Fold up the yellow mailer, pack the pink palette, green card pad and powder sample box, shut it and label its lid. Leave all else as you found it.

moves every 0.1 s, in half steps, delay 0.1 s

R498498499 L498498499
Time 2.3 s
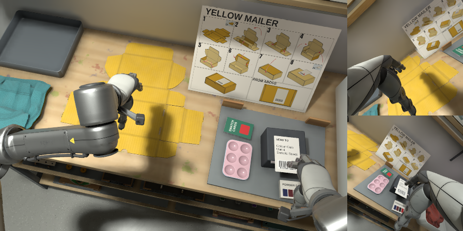C564 R576689293500600500522500597104t509490633i525612635m507613635r489613631e627673214 L474686348500600500477500403104t509510633i525388635m507387635r489387631e390675306

R498496499 L497496498
R497488498e499492504 L497488498e502492501
R497478498e499480504 L497478498e503482500
R498466496e500470503 L498468499e502470501
R500458497e500464503 L498460499e502462501
R498450499e499452504 L498448499e502452501
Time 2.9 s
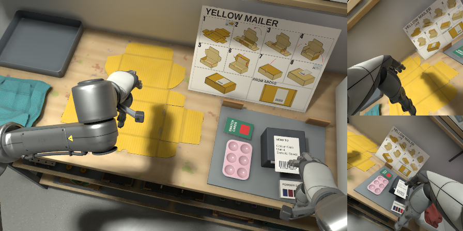C564 R576684293500600500522500597104t509490633i525612635m507613635r489613631e628667214 L474681348500600500478500403104t509510633i525388635m507387635r489387631e390669306

R498442499e498448506 L498442496e503448500
R497440498e497452508 L497442498e504450501
R497454498e497464508 L497454498e503462502
R498462499e498470506 L498462499e503468502
R498466499e499470504 L498466499e502470501
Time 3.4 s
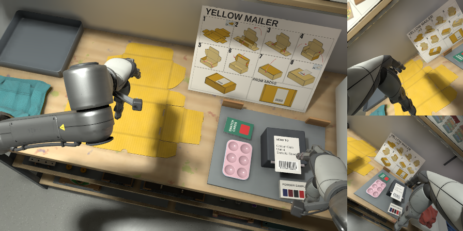C564 R576671293500600500522500597104t509490633i525612635m507613635r489613631e627655214 L474668348500600500478500403104t509510633i525388635m507387635r489387631e390657306

R498462499e499466504 L498462499e502464501
R497456498e499460504 L497456498e502460501
R497452498e499456504 L497452498e502456501
R497452498e499456504 L498452496e502456501
R498452499e499456504 L498454499e502456501
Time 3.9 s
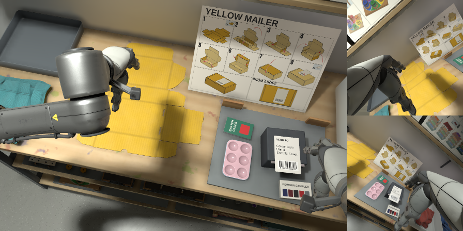C564 R576661293500600500522500597104t509490633i525612635m507613635r489613631e627646214 L474659348500600500478500403104t509510633i525388635m507387635r489387631e390648306

R498452499e499456504 L498454499e502456501
R498450499e499454504 L497450498e502454501
R498450496e499456504 L497452498e502454501
R498450496e499456504 L497452498e502456501
R497450498e499454504 L497450498e502454501
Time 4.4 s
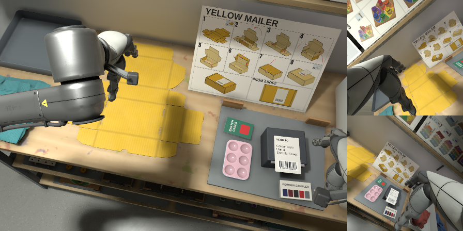C564 R576649293500600500522500597104t509490633i525612635m507613635r489613631e627634214 L474646348500600500478500403104t509510633i525388635m507387635r489387631e390636306

R498450499e499454504 L498448496e504454501
R498452499e499456504 L498452499e502456501
R497454498e499456504 L498454499e502456501
R497458498e500458503 L497458498e500458500
R497464498e500462500 L497466498e499464502
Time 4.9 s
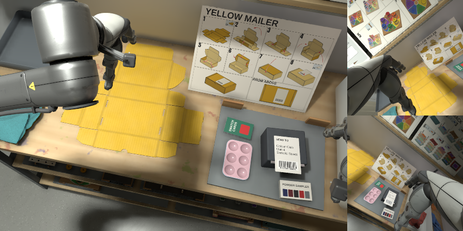C564 R576637293500600500522500597104t509490633i525612635m507613635r489613631e627621214 L474634348500600500478500403104t509510633i525388635m507387635r489387631e390624306

R497474498e500476503 L497476498e500476500
hold
hold
R498498499
hold
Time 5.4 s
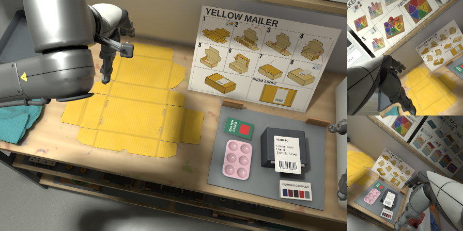C564 R576632293500600500522500597104t509490633i525612635m507613635r489613631e627616214 L474629348500600500478500403104t509510633i525388635m507387635r489387631e390618306

R498496496
L498496496
Ri499500500m500498500
Ri497500500m499479498r500489501
Ri494500500m498453484r499455493
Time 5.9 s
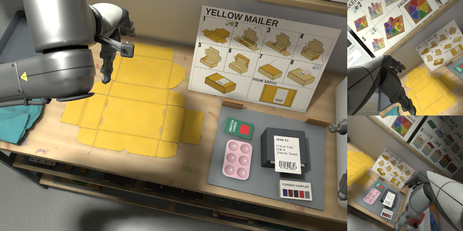C564 R576632293500600500522500597104t509490633i525612635m507612635r489613631e628616213 L474629348500600500478500403104t509510633i525388635m507387635r489387631e390618306

Ri493500500m500443458r499437468
Rm501461455r500449443
Rm502484469r500478451
Rr501496479
Rm500499493r501500494
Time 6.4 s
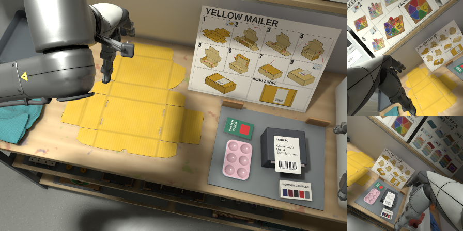C564 R576632293500600500522500597073t509490633i517611635m506547586r488543575e628616213 L474629348500600500478500403104t509510633i525388635m507387635r489387631e390618306

Rm500500495r501500497
R496498499
R490502500501500506500
R479508502502500514500e499506502
R468514503503502522500e501506496
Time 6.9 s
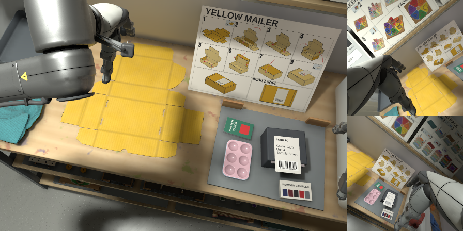C564 R574632294497600500522501597073t509490633i517611635m507547580r489543571e628616213 L474629348500600500478500403104t509510633i525388635m507387635r489387631e390618306

R455518506503504532500e502510494
R442520507502506541500e504520495
R431520506500508553500e503522492
R424518505499512564500e504520485
R419510504496516575500e504522481
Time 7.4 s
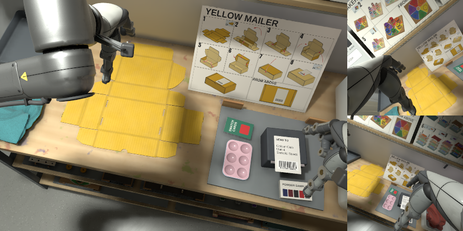C564 R559637296463593502526509596073t509490633i517611635m507547580r489543571e628619211 L474629348500600500478500403104t509510633i525388635m507387635r489387631e390618306

R419500504491522586500e506526482
R422488507484530595500e506532479
R428472509477536608500e504536478
R432454511463538622500e502538484
R438434516448540639500e499546494
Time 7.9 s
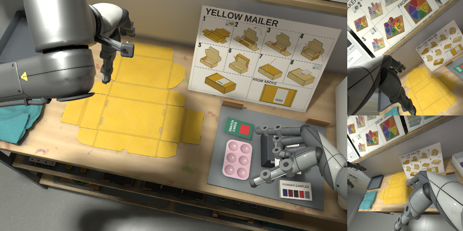C564 R537632298407536510527546585073t509490633i517610635m507547580r489543571e630625205 L474629348500600500478500403104t509510633i525388635m507387635r489387631e389618306

R454424525430542650500e494558511
R481430538414542658500e492564514
R510458553400540660500e490562517
R535500564392538657500
R546550569386538652500
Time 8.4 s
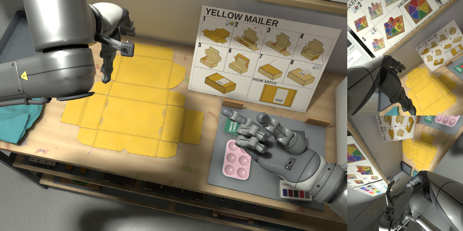C564 R532614308433446551461584537073t509490633i517610635m507547580r489543571e628635207 L474629348500600500478500403104t509510633i525388635m507387635r489387631e390618306

R543596562382538644500
R531636546378540636500
R513666522379542624500
R495680494386542609500e477556518 L497498498
R478684466389544594500e478548516
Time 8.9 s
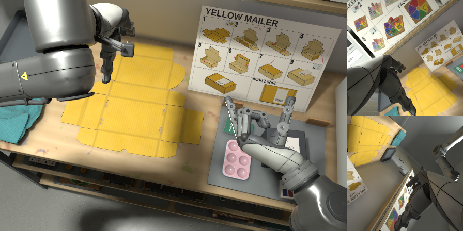C564 R545643325511505599401503511073t509490633i517610635m507547580r489543571e624650212 L474629348500600500478500403104t509510633i525388635m507387635r489387631e390618306

R465676444392544581500e481536518
R458658426401540566500e481534516
R457634418412538551500e482532514
R458610416421534538500e485524514
R463588420434528528500e488518513
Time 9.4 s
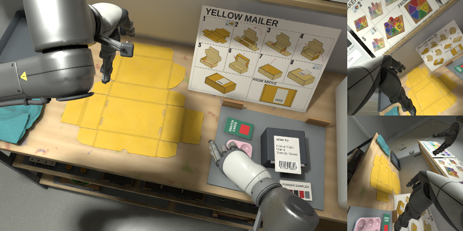C564 R536693306506591542430474566073t509490633i517610635m507547580r489543571e618663214 L474629348500600500478500403104t509510633i525388635m507387635r489387631e390618306

R470566430447522518500e490514510
R476546445462516511500e493510510
R485526464475510506500e494504508
R492512481488506503500
R498500493494502501500
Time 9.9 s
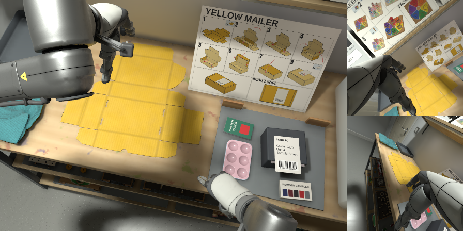C564 R530707291497600507444493582073t509490633i517610635m507547580r489543571e617666215 L474629348500600500478500403104t509510633i525388635m507387635r489387631e390618306

hold
hold
hold
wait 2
R498498496
hold
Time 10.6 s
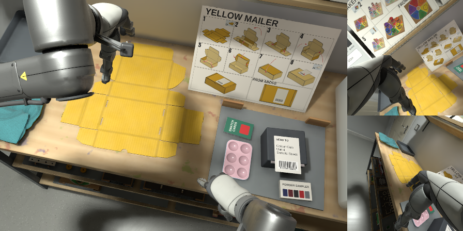C564 R530707290497600504444495583073t509490633i517610635m507547580r489543571e617666215 L474629348500600500478500403104t509510633i525388635m507387635r489387631e390618306

hold
R498498499
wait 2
Li499500500m500507500r500502500
Li496500500m499528494r499521500
Li493500500m499553474r499555485
Li493500500m500553451r500562458
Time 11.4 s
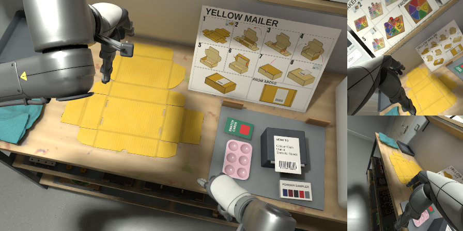C564 R529707290497600504444495583073t509490633i517610635m507547580r489543571e617666215 L474629348500600500478500403095t509510633i522387635m506409632r488403632e390618306

Lr501541445
Lr502513459
Lm501502492
Lm501501494
Rt500502501i499500500 Lt500498501i500502501r500500498
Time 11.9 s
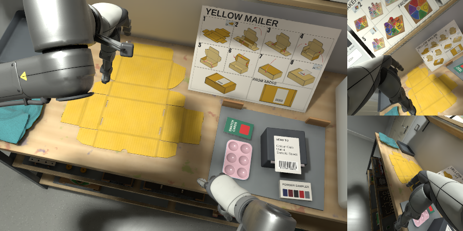C564 R529707290497600504444495583073t509490633i517610635m507547580r489543571e617666215 L474629348500600500478500403074t509510633i516388634m507453583r490457572e390618306

Rt501506501i500496501 L504522491497514498500t501494501i500509502m500500498
Rt502509501i500493501 L513560480492534494500t502491500i500509501
Rt502510500i500491500 L520588473489548492500t502490500
Ri500491499 L522596471489552492500t501493500i500503499
Ri500491497 L523598470489552492500i500504500
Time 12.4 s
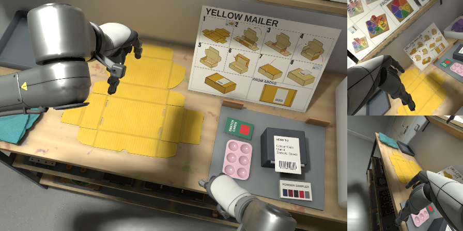C564 R529707290497600504444495583056t510501636i516601636m507547580r489543571e617666215 L477642344503600494454496411057t510499636i517397635m507453580r489457571e386626304

R500498497t501502499i500490495 L524598468487552490500t499506499
Rt501506499i500490492 L526598469487552490500t499492501i500513501m500500498r500500498
Rt502509496i500490491 L524596471487552490500t501498500i500501500m500500501r500500501
Rt503510493i500496495 L526598469487554490500i500497500m500500501r500500501
Rt502509490i500496497 L526598469487554490500m500500501
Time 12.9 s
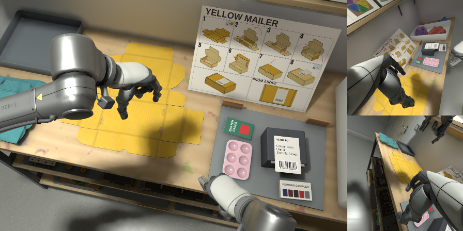C564 R529707290497600504444495583037t513512630i517583625m507547580r489543571e617666215 L485670336503598480416492447052t511496634i516403636m507453580r489457571e384646300

Rt502508494i500500499 L526598469487552490500
Rt500508501i501491497m500500498r500501499 L524596471487552490500
Rt499497502i500500499m500501500r500501500 L526596469487552490500
Rt500499497i500501500m500500501 L527596470487552490500
Rt500501496m500500501 L526596469489552492500
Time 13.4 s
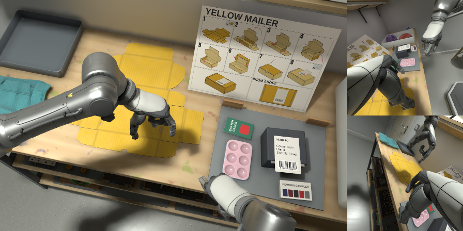C564 R529707290497600504444495583029t514518626i517579623m507547580r489544571e617666215 L491693328499595469401495488054t511497634i516401636m507453580r489456571e390657299

Rt500509499i501490498m500500498r500500499 L526596469489550492500
Rt500500499i500500501m500500499r500499500 L520570477492538494500
Rt500502499i500499500 L508532489497518498500
Rt500498499i499506501m500500501
Rm500500501
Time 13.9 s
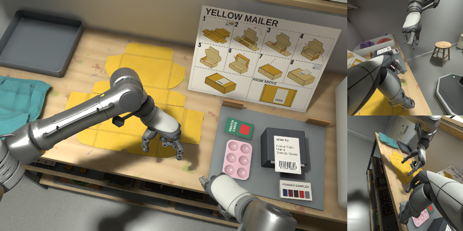C564 R530707290497600504444495583025t515522622i517579623m507547579r489543571e617666215 L495711323493593463402500519054t511497634i516401636m507453580r489456571e404665299

L497496498
Rt500499500
B501501500
B506504501
B515511501
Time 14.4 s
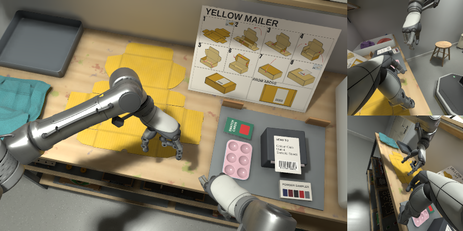C564 R529707290497600504444495583027t515521622i517581623m507547580r489543571e617666215 L495710323493593463402500519054t511497634i516401636m507453580r489456571e403665299

B525518502
B535525503
B542530504
B548535504
B550537504
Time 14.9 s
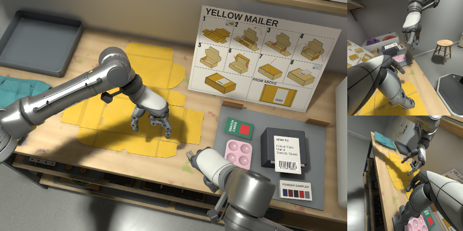C564 R520707310497600504443495582028t515521622i517581623m507547580r489543571e609666233 L486711343493593463402500518054t511497634i516401636m507453580r489456571e396665314

B551537504
B549535504
B545533504
B539528504
B531522503
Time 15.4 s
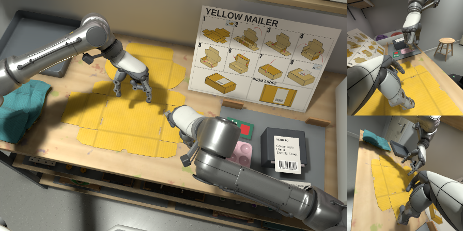C564 R505707341497600504442495581028t515521622i517581623m507547580r489543571e594666268 L470711374494593463401500516054t511497634i516401636m507453580r489456571e379665346

B522516502
B511508501
hold
hold
hold
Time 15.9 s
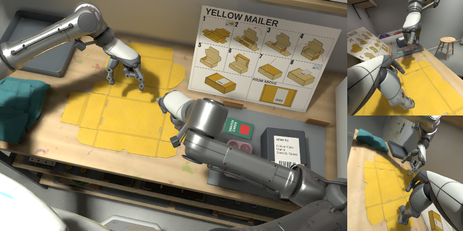C564 R502707347497600504442495581028t515521622i517581623m507547580r489543571e591666275 L467710379494593463401500516054t511497634i516401636m507453580r489456571e375665352

hold
hold
hold
hold
hold
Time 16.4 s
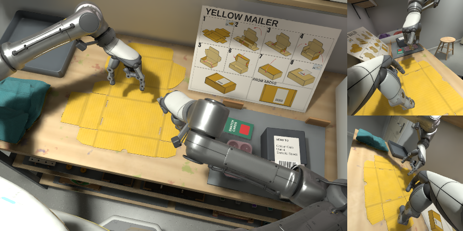C564 R502707347497600504442495581028t515521622i517581623m507547580r489543571e591666275 L467710380494593463401500516054t511497634i516401636m507453580r489456571e376665352

hold
hold
R470516493502514501500 L504530495
R442534487503528502500 L508562489
R426544485503536502500 L511580486
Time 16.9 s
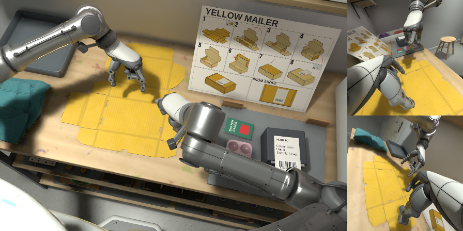C564 R497710346496600505450494586028t515521622i517581623m507547580r489543571e586675276 L468717379494593463401500516054t511497634i516401636m507453580r489456571e377668351

R426542485503536502500 L511578486
R426542482505536504500 L511576488
R428544483506536502500 L510572487
R426544482504536501500 L507544490
R428544483503538502500e393572492 L501516496
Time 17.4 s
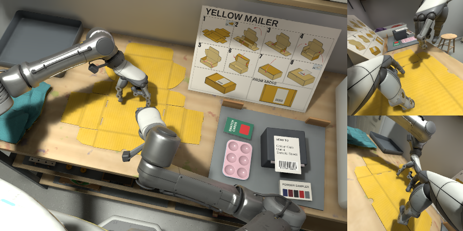C564 R478722343496599510480490597028t515521622i517581623m507547580r489543571e560700274 L471735376494593463401500516054t511497634i516401636m507453580r489456571e383677347

R428542483503536502500e396560489
R428542483506536502500e395552486
R428542483506536502500e393546482
R432540484503534502500e402536484
R456524489502520501500e437520490
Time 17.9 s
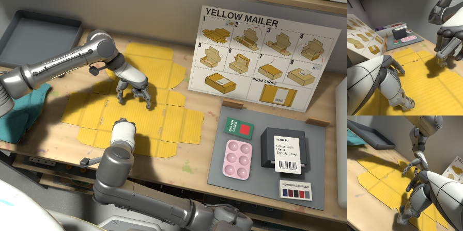C564 R462732339497599514510487599028t515521622i517581623m507547580r489543571e539712271 L471735376494593463401500516054t511497634i516401636m507453580r489456571e383677347

hold
R501500498
hold
hold
hold
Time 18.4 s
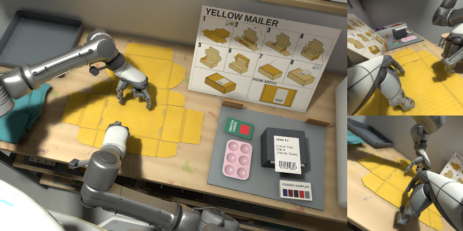C564 R458734339497599514515486598028t515521622i517581623m507547580r489543571e531714269 L471735376494593463401500516054t511497634i516401636m507453580r489456571e383677347

L500496497
L501496496
L501496496
hold
hold
L500500497
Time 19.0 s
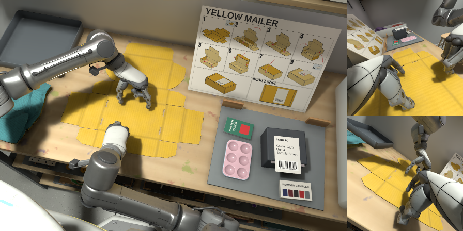C564 R458734339497599514515486598028t515521622i517581623m507547580r489543571e531714269 L471735376494593463401500516054t511497634i516401636m507453580r489456571e382677347

L501502498
L501506498
L501508498
L500510497
L500508497
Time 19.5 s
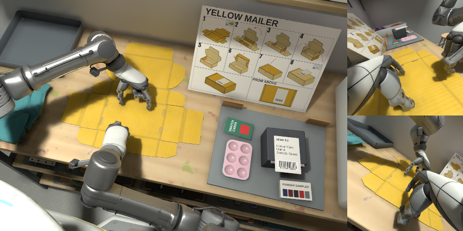C564 R458734339497599514515486598028t515521622i517581623m507547580r489543571e531714269 L471736376494593463401500516054t511497634i516401636m507453580r489456571e383677347

L500508497
L500508497
L500510497
L500498497
Lt500499500
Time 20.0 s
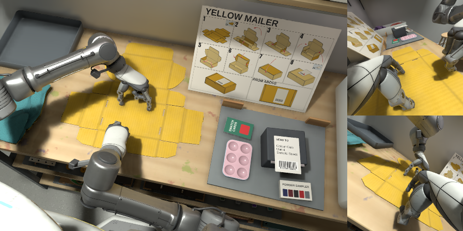C564 R458734338497599515515486598028t515521622i517581623m507547580r489543571e531714269 L471738376494593463401500516055t511498634i516401636m507453580r489456571e384678346

hold
hold
hold
hold
R500520500 L500508500
R500538503 L500518500
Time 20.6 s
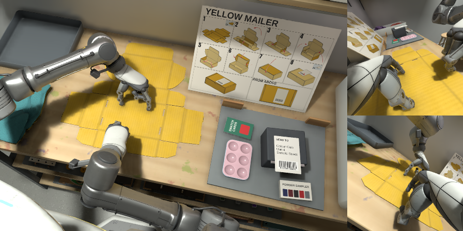C564 R458734339497599515515486598028t515521622i517581623m507547580r489543571e531714269 L471738376494593463401500516054t511497634i516401636m507453580r489456571e384678346

R502540504 L499526502
R502528507 L499534502
R503516512
R504506518 Lt500497501
R503502522 Li498499500
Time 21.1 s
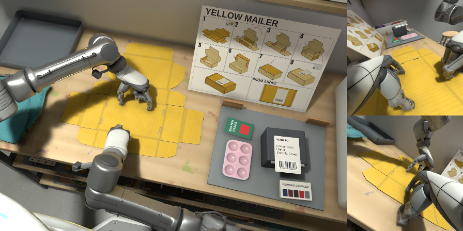C564 R458741339497599515515486598028t515521622i517581623m507547580r489543571e532715267 L471738376493593464401498515055t511499633i518402636m507453580r489456571e385678346

R504502521e502496517 Li498499499
R502502514 L494534501498504496500t500496501
Li497498499
Rt501504500
Lt501495501
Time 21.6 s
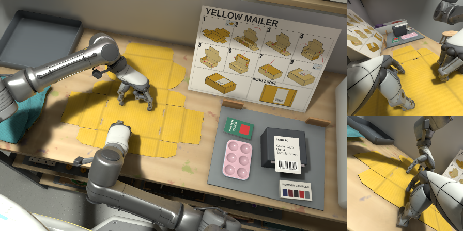C564 R459741343497599514515486598030t514518622i517581623m507547580r489543571e532714270 L471738376492593464401498515055t511499634i518401635m507453580r489456571e386677347

R502502507t501505500 Li497499500
R503502510 Li496499500
R503500512t501506500
R505500514t501507500
R505500514t502509499 Lt501495501i496499500
R503498512t502511499 Li496499500
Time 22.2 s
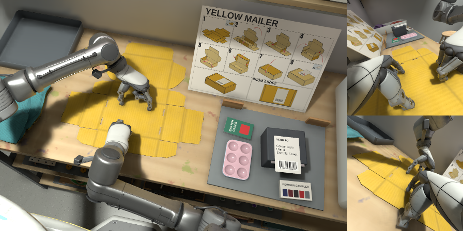C564 R459741343497599514515486598033t514515623i517581623m507547580r489543571e532714271 L471738376492593464401498515055t511498634i517401635m507453580r489456571e386677347

R503494510t502513499 Li496499500
R503490510t502514498 Lt501494501
R503486510t503515498 Lt500495500i499503500
R503484512t503516497 Lt500489500i500510500m500500497r500500497
R503484512t503517497 Lt501482500i501518500
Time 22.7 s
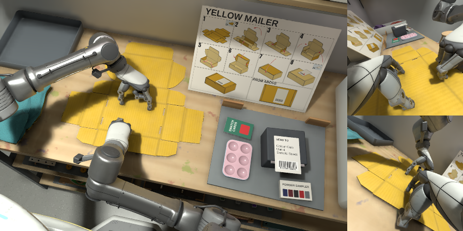C564 R459739344497599514515486598033t514515623i517581623m507547580r489543571e532714271 L471738377493593464401498516055t511498634i516401636m507453580r489456571e386677347

R503484512t503517496 Lt501482500i501517500m500500496r500500497
R504482515t503518496 Lt501486501i500512501m500500497r500500497
R504480518t503519496 Lt500490501i499507501m500500497r500500497
R506476522t504520495 Lt500492501i499504501m500500497r500500497
R505476526e502490524 Lt500494501i499502500m500500497r500499497
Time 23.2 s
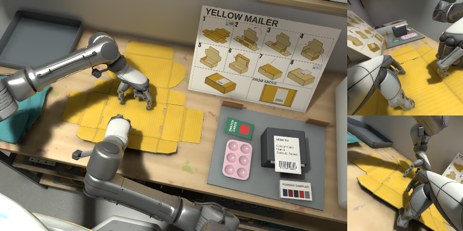C564 R459735345497599514515487598032t514516623i517581623m507547580r489543571e531713273 L471738377493593464401499515053t511498633i518404636m507453575r489456566e386677347

R507478530t504521495e502488527 Lt500495501i499501500
R508484533t504521495e502490524 Lt500496501i499500500m500500501r500499500
R508490526503500500500 Li499499500m500500502r500500502
R516500489508500499500t503518498 Lt500497501i499498500m500500503r500500503
R526508449517500498500 Lt500497500r500501503
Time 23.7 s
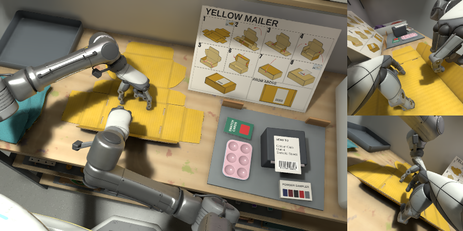C564 R461729349497599516515485598015t517533618i517581623m507547580r489543571e532712276 L471738377493593464401499516053t511499634i517405636m507453574r489455566e386677347

R538516436522500497500t499496503e557508430 Lm500500502r500501503
R548526446524500495500t497487504e568498433 Lm500500502
R558540463524500495500t497486503e572490437 Li498498500m500500502
R560544477522500497500e569486442 Lr500500501
R540530490 Lm500500501
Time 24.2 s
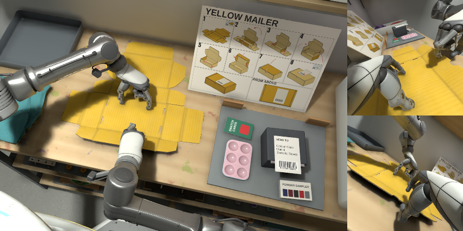C564 R472735338501594534515466593025t515523622i517581623m507547580r489543571e545712263 L471738377493593464401499515053t511498633i518404636m507453577r489456569e386677347

R515514496
R502502501500500500500
hold
L496530495r500500501
L498512499m500500501
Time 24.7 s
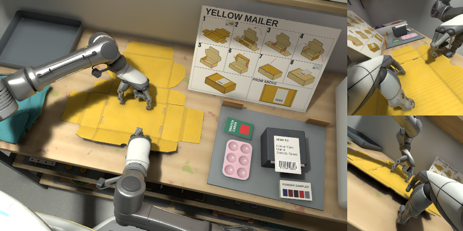C564 R476738337501593538514463592027t515521622i517581623m507547580r489543571e550711258 L471738377493593464401499515053t511498633i518404636m507453578r489456569e386677347

L498492509
L505486536
R500498500503500500500 L513486560
R502496514508500499500 L513496560t500501500i500498499m500500501r500500501
R506492529514500498500 L510508547
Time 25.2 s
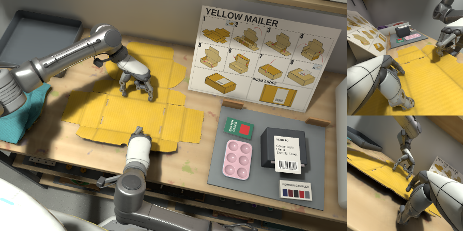C564 R476738338501592538514462591027t515521622i517581623m507547580r489543571e551711258 L473737386494593463401500516052t511496634i516402636m507453579r489456570e391674349

R506480539514500498500 L504522528m500500501r500500501
R506466539511500498500e506490532 L502528511
R505440536e505488544 L497528500
R504416541497500500500e500486553
R506408552489494502500e501480568
